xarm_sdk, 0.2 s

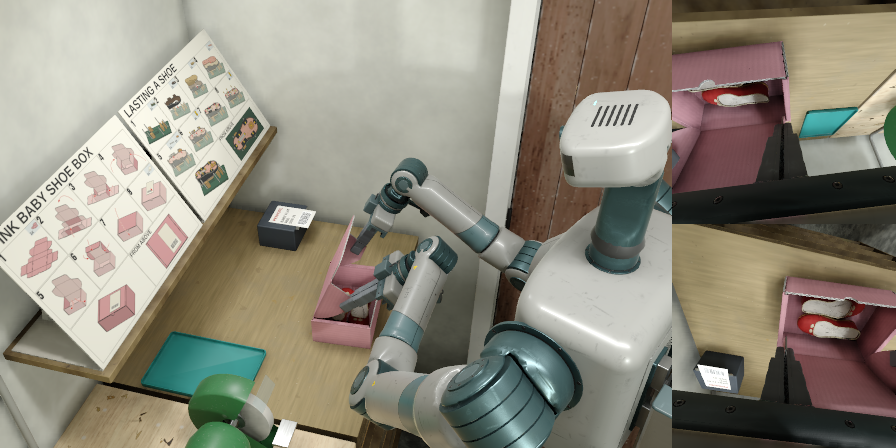R 715 -257 1024, 42 23 -88, -47 88 0, 2. L 618 -104 1008, 65 38 -66, -51 86 -1, 2. Base. Camera -138 740 2159, 53 -57 -63, -75 -66 -4
right.set_servo_cartesian([714.6, -256.9, 1024.2, 179.8, 28.5, -152.1])
right.set_gripper_position(13)
left.set_servo_cartesian([618.0, -103.9, 1007.7, -178.8, 48.7, -148.3])
left.set_gripper_position(13)
base.move(0.0, 0.0, 0.0)

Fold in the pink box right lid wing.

right.set_servo_cartesian([701.8, -260.5, 1009.6, 178.6, 38.2, -153.3])
right.set_gripper_position(0)
left.set_servo_cartesian([611.0, -109.3, 990.5, -178.1, 58.3, -148.1])
left.set_gripper_position(0)
base.move(0.1, -0.1, 0.0)
